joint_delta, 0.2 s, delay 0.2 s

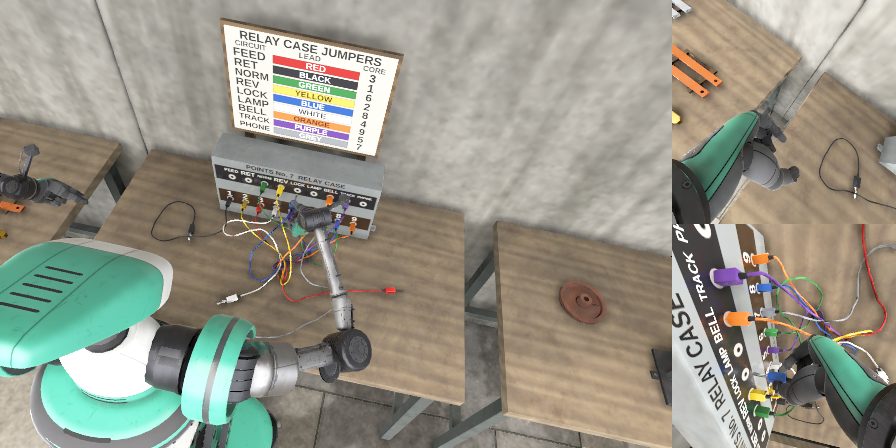R joints 40 50 -26 106 64 -76 163, 581 -213 1038, 70 66 -29, -10 -31 -95, 3, tips 15 34 124, 16 59 126, 7 45 62, -10 43 56, -22 42 51. L joints -1 56 24 112 68 -82 78, 465 393 1021, 24 -70 -68, -58 -66 48, 27, tips 15 -17 125, 16 -76 125, 6 -43 74, -10 -40 66, -21 -39 60. Torso joints 296. Base. Camera -199 -377 2055, 60 3 -80, 18 -98 11

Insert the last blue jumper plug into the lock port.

R506494497490498499496497t501511496i501489496m500500500r500500500l500500501 L500500499500500500500501t500500500i500500500m500500500r500500499l500500499 B500500500
